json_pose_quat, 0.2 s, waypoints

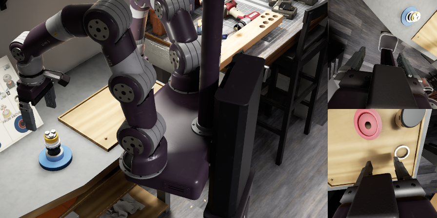R 360 -433 68, 0 1 -100, -33 -94 -1, 63. L 371 183 399, 0 0 -100, 0 -100 0, 94. Base. Camera -344 1052 1309, 28 -71 -64, -93 -36 -1
{"right": {"position": [0.360, -0.433, 0.068], "rotation": [0.005, -0.986, 0.167, 0.002], "gripper": 0.063}, "left": {"position": [0.371, 0.183, 0.399], "rotation": [0.001, 1.000, 0.000, 0.000], "gripper": 0.094}, "base": [0.000, 0.000, 0.000]}

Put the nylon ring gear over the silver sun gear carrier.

{"right": {"position": [0.348, -0.476, 0.054], "rotation": [-0.001, -0.986, 0.168, 0.002]}, "left": {"position": [0.371, 0.182, 0.399]}}
